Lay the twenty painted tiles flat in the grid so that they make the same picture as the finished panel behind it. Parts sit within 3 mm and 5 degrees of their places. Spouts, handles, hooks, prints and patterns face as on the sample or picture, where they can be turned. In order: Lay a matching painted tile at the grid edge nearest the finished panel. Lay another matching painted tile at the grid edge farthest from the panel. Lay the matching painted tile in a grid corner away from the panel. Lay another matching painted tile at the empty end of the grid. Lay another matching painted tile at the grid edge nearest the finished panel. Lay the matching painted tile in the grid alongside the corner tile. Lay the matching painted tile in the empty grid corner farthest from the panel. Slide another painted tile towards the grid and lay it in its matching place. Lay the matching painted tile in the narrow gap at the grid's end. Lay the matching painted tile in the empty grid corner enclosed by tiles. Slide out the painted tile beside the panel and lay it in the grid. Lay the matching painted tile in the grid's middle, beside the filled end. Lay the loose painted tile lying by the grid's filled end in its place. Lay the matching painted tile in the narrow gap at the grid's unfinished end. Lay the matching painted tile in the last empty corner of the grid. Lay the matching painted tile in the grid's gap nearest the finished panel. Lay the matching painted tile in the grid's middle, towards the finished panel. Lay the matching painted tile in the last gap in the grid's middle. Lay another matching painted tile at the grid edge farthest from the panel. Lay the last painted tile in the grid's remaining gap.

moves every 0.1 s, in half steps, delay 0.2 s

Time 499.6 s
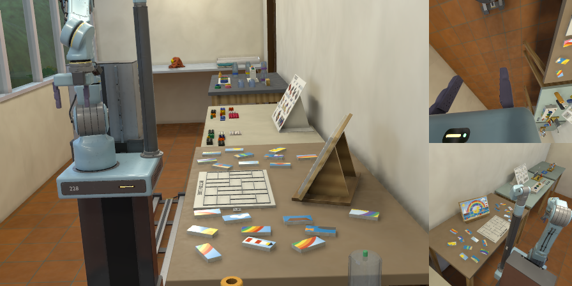C514 R403559602500600499600500497072e386481677

hold
B501500503
B502500511
B504500523
B506500535
B509500545
B511499554
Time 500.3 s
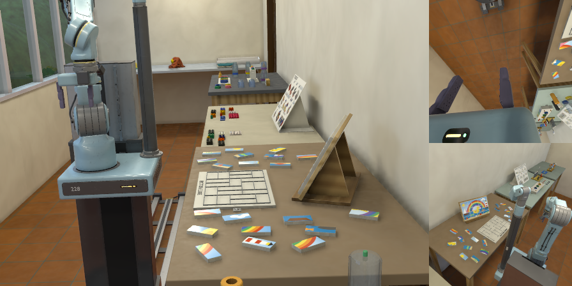C514 R407559602500600499600500502072e387481676

B512499561
B513499569
B514497574
B514496575
B515495577
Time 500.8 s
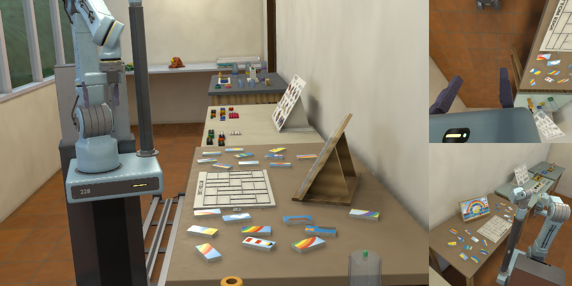C514 R427559602500600499597500525072e390481671

B514495577
B514494576
B512493571
B511493565
B510494558
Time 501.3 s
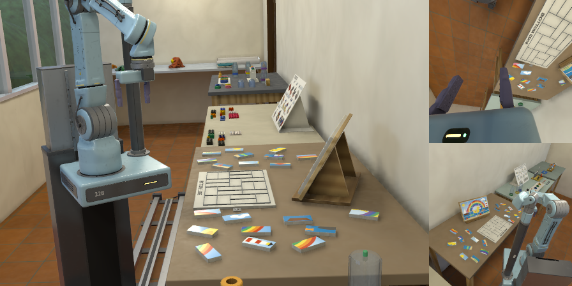C514 R448559608500600499586500552072e393481664

B508495550
B505496539
B504496529
B502498517
hold
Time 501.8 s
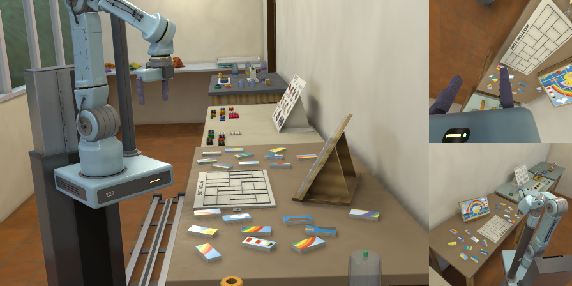C514 R459559616500600499574500567072e396481659

hold
hold
hold
hold
R502504495
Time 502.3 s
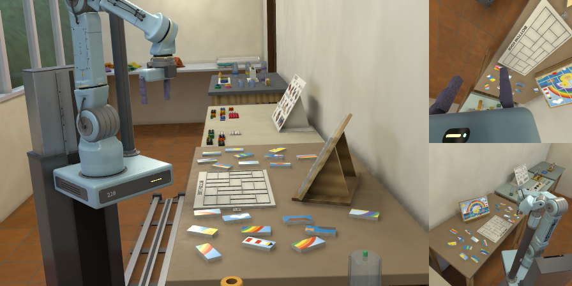C514 R460559617500600500573500568072e396481659

R505510485500502500495
R511522461500504500500
R520536437500504500490
R530550410500506500500
R532558396500510500495
R533564388500510500500
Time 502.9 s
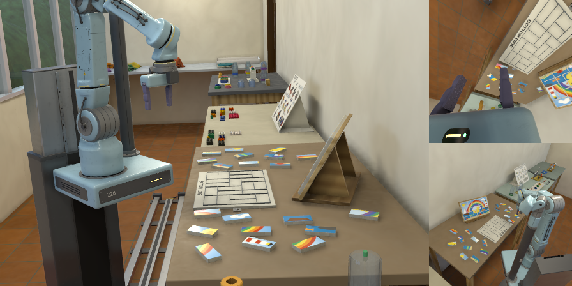C514 R463563609500600500574500567061e403481654

R533566388498510499495
R533564388498510499500
R534566386498510499495
R536566387500508500500
R534564386500508500495
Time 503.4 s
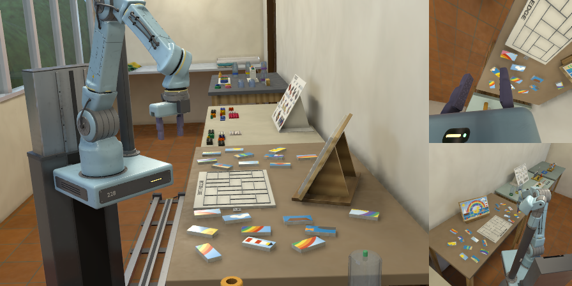C514 R472580579500600500580500560051e426488632

R535564389499510497500
R535564389499510497500
R536566387498510499500
R535566384498510499500
R534562392498510499500
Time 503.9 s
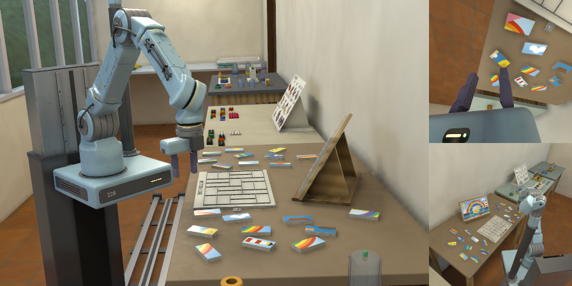C514 R482598549500600500584500554041e443507607

R531560398500508500500
R530558410500508500500
R525556421499506497500
R520548437499506497500
R516542455
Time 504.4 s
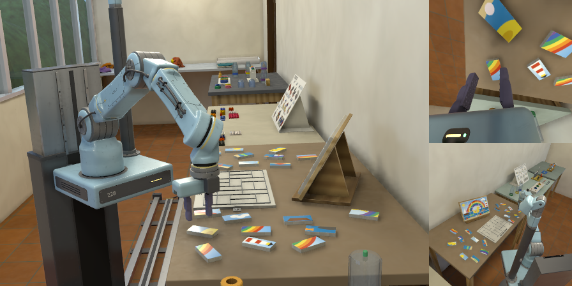C514 R491616520499600500589500546041e452536586

R511530476
R504516491
R502508496
hold
R500500500
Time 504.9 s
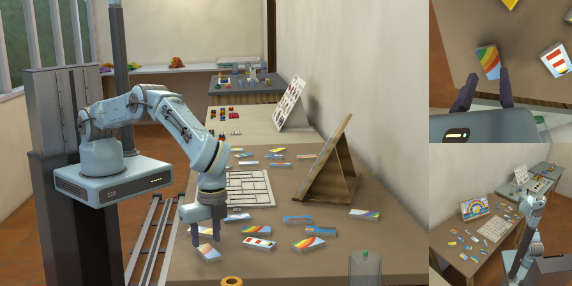C514 R494625510500600500590500544041e454555578

hold
hold
R501510503500502500500
R502520505
R501522503
R500520500
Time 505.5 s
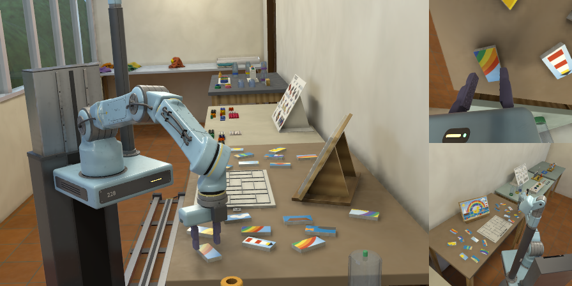C514 R495627510500600500590500543041e454555578

R500514500
R500506500
hold
R500500500500500500486
hold
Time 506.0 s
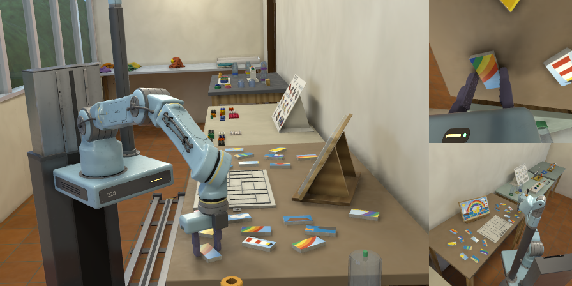C514 R495631511500600500590500543041e454557578

hold
hold
hold
hold
R500500500500500500490
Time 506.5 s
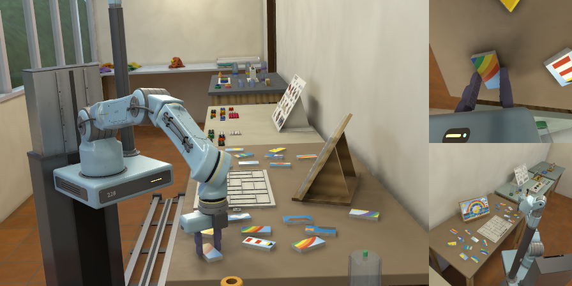C514 R495631511500600500590500543034e454557578

hold
hold
hold
hold
R500488500
R500476500
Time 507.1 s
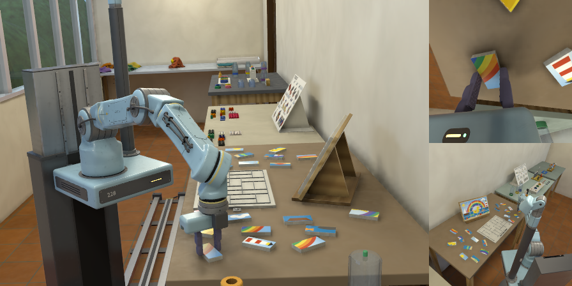C514 R495631511500600500590500543034e454557578

R502462505
R504454515500496500500
R510458542500490500500
R519468570500484500500
R528482598499476502500
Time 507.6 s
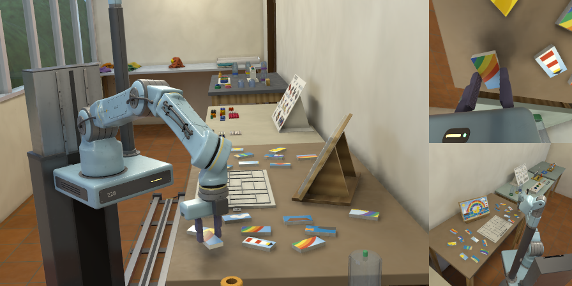C514 R495622513500600500589500545034e454551580

R530494617499470502500
R532500627500468500500
R534500634502466501500
R534498634502466501500
R534500634500466500500
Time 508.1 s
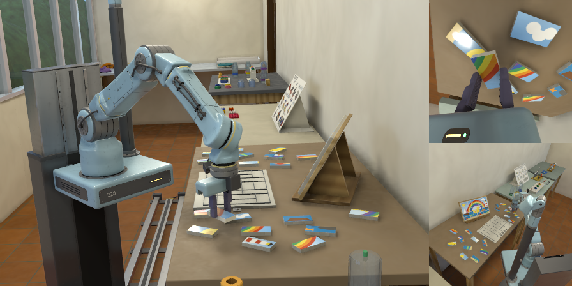C514 R503619543500600500575500566034e457529595

R534500634500466500500
R534498634500466500500
R533498629500468500500
R533500629502468501500
R533500629501466503500
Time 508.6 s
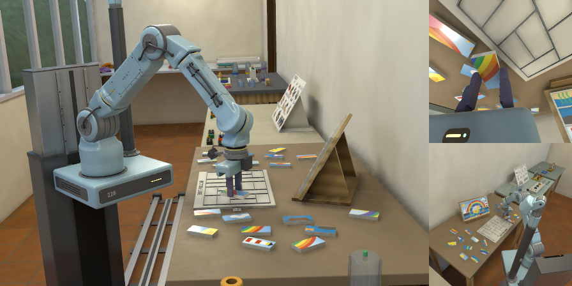C514 R512619580501600500550500587034e460516614

R533500629500466500500
R534500632500466500500
R532502629500468500500
R529508616500470500500
R524514601500474500500
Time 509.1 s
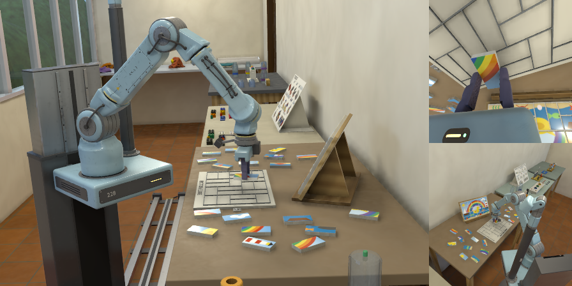C514 R521619616500600500520500598034e465511631

R518518572502482501500
R510520540500490500500
R504514515
R502510505
hold
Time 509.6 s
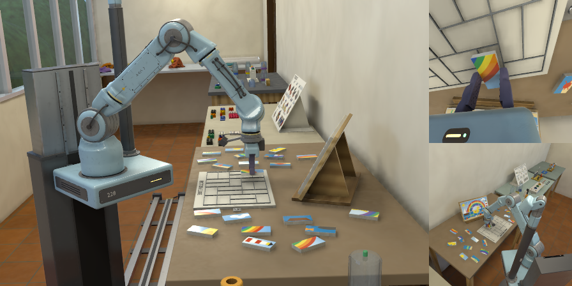C514 R526624636500600500502500600034e470513641

hold
hold
R499506497500498500500
R499512497
R500514500
R500512500
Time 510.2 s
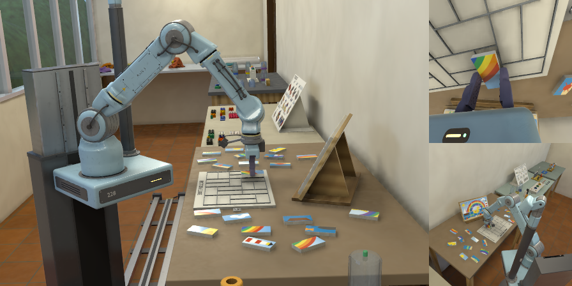C514 R526625636500600500502500600034e471514642

R500508500
R500506500
hold
R500502500
hold
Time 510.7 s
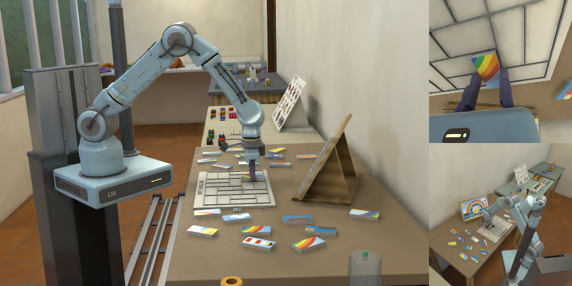C514 R526628636500600500501500600034e472516641

hold
R500500500500500500510
R500500500500500500507
hold
hold
R500498500
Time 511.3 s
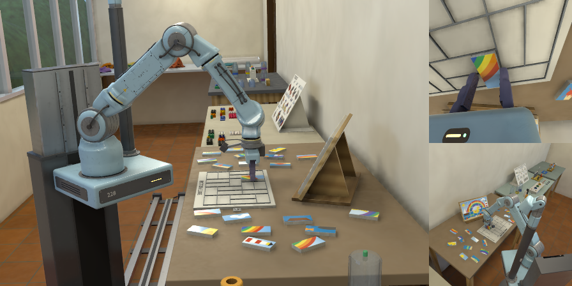C514 R526628636500600500501500600044e472516641

R500488500
R501476503
R501466512500498500500
R502464525500496500500
R504476554500492500500
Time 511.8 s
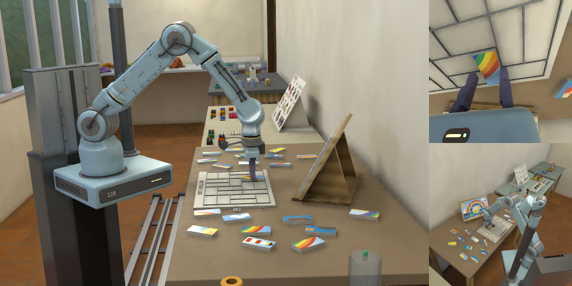C514 R526626636500600500501500600041e471514642

R507490582500488500500
R509498596500488500500
R508500589500488500500
R505500562500492500500
R502500534500494500500
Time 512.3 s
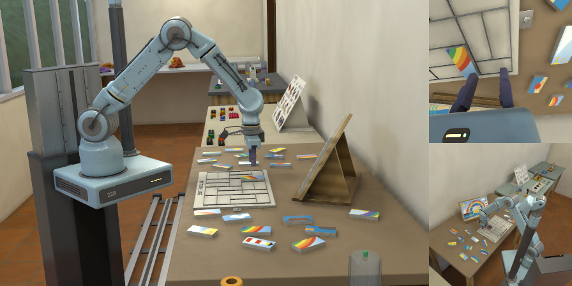C514 R527620653500600500493500600041e470511651

R501500513
hold
hold
hold
B500500504
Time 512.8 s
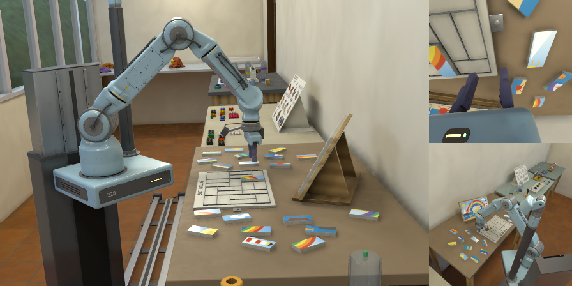C514 R528620663500600500488501599041e470511656

B500500516
B500500533
B500500548
B500500559
B500500565
B500500567
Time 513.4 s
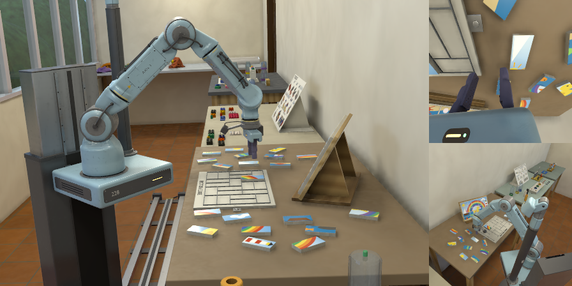C514 R528620675500600500480500598041e471512663

B500500561
B500500551
B500499537
B500499522
hold
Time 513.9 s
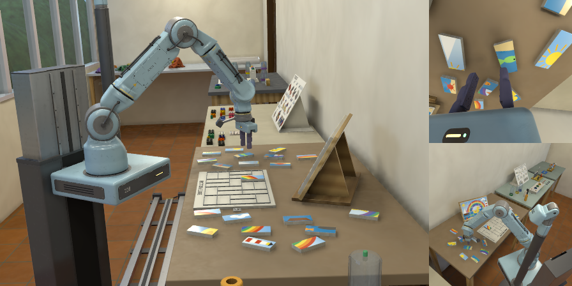C514 R522620708500600500458501591041e470512683

hold
hold
hold
hold
R500504500
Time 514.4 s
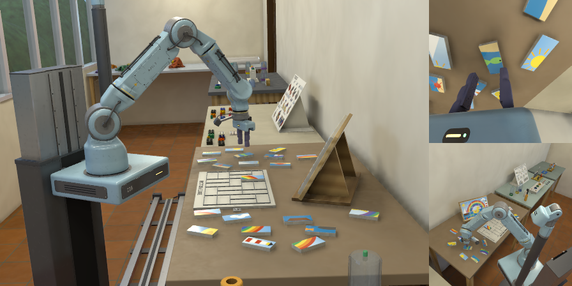C514 R521620712500600500454501589041e470512686

R499508502
R499516502
R500522504
R501522503
R501518503
hold
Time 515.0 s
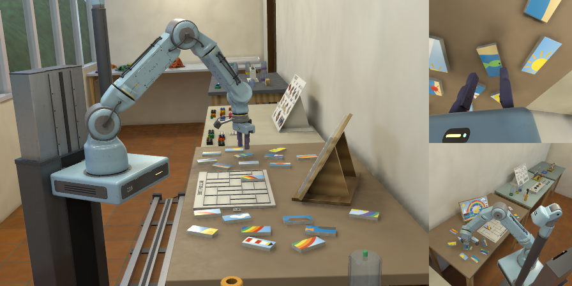C514 R521624713500600500454500589041e471513687

R500504500
hold
hold
hold
R500510500
R500518500
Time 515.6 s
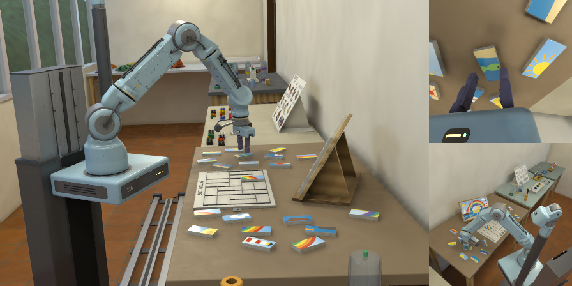C514 R521626713500600500454500589041e472515687

R498522499
R498520499
R500514500
R500506500500500500486
hold
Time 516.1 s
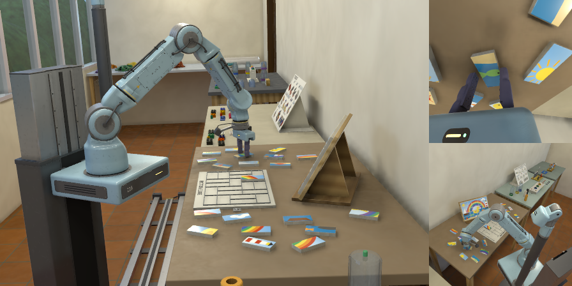C514 R520630713500600500454500589041e474517688

hold
hold
R502498501
R502488501
R500476500500500500490
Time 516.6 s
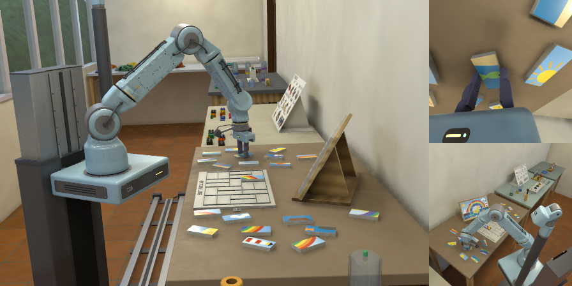C514 R520631713500600500454500589034e474518688

R497462497
R495456487500502500500
R489458462500508500500
R479468435500512500500
R471484410500516500500
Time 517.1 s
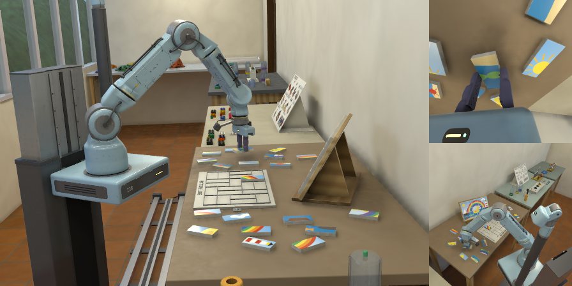C514 R520624712501600500455501589034e471513686

R465494389499522502500
R462498380499522502500
R461500377500522500500
R461500377500522500500
R461500377500524500500
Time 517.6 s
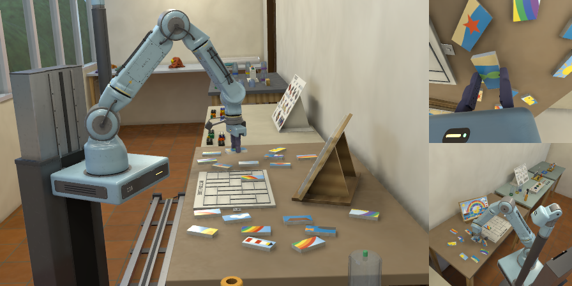C514 R512619686500600500470500595034e464504672

R463500378498524499500
R461502377498522499500
R465506389500520500500
R471512405499518502500
R482518439499512502500
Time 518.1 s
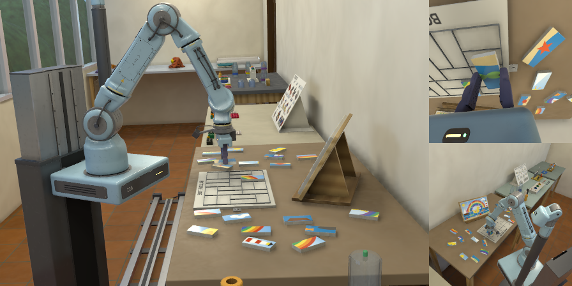C514 R502620653501600499491501600034e459499655

R488520464500506500500
R494514484
R500510496
hold
hold
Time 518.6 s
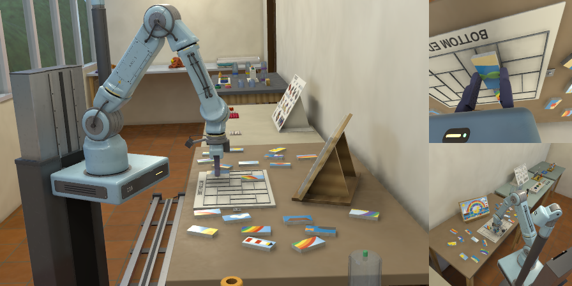C514 R497624637500600500501500600034e459501645

hold
R499506502500502500500
R497512501
R497514501
R498514499
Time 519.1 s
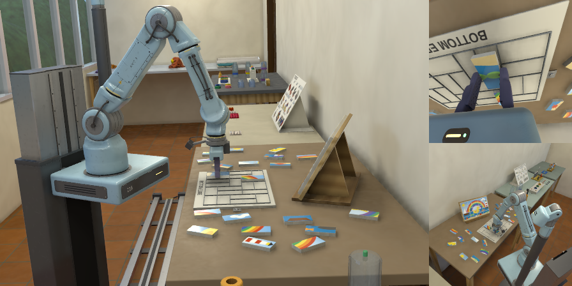C514 R497626637500600500502500600034e460502645

R500512500
R500508500
hold
R500502500
hold
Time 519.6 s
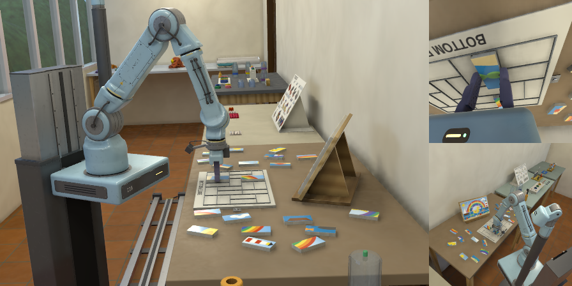C514 R497629637500600500502500600034e463504645

hold
hold
R500500500500500500510
R500500500500500500507
hold
hold
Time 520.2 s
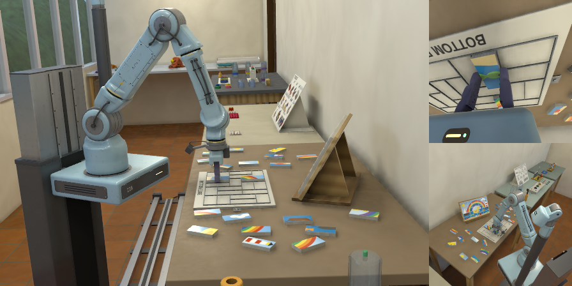C514 R497629637500600500502500600038e463504645

R500492500
R499480502
R501468507500502500500
R502462514500504500500
R507468534500514500500
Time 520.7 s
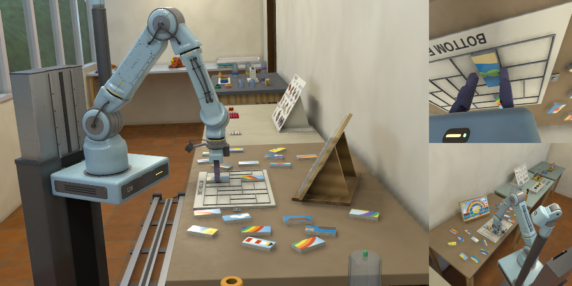C514 R497627637500600500502500600041e461503645

R512482565500526500500
R518496596500538500500
R522502620500550500500
R523508624500552500500
R521514617500548500500
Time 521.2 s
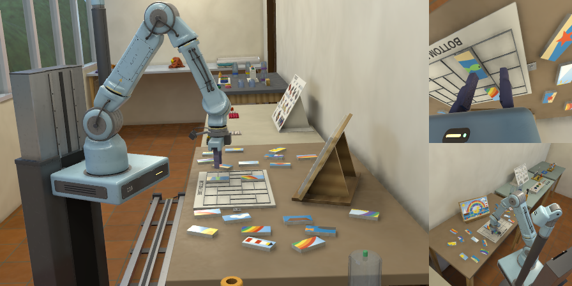C514 R500620651500600500521500598041e458499657

R515518593500540500500
R509520561500526500500
R506520531500514500500
R503514508
R501508503
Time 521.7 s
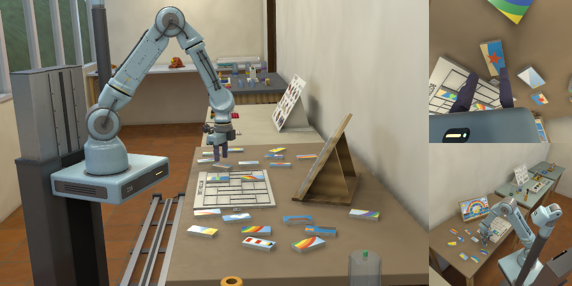C514 R504624679500600499557500582041e462503678

R500504500
hold
hold
hold
R500508500
